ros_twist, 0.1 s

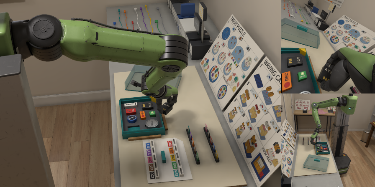R 311 -564 907, 12 -4 -99, 59 -80 10, 42, tips 15 17 124, 24 74 126, 6 74 126, -10 43 56. Base. Camera -866 -224 1789, 82 -17 -55, -23 -97 -5

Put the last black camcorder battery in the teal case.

twist: {linear: {x: -0.019, y: 0.106, z: -0.014}, angular: {x: 0.04, y: -0.18, z: -0.68}}
gripper: {position: 0.027}
thumb: {thumb_x: 0.000, thumb_y: 0.000, thumb_z: 0.000}
index: {index_x: 0.000, index_y: 0.000, index_z: 0.000}
middle: {middle_x: 0.000, middle_y: 0.000, middle_z: 0.000}
ring: {ring_x: 0.000, ring_y: 0.000, ring_z: 0.000}
cmd_vel: {linear: {x: 0.000, y: 0.000}, angular: {z: 0.00}}
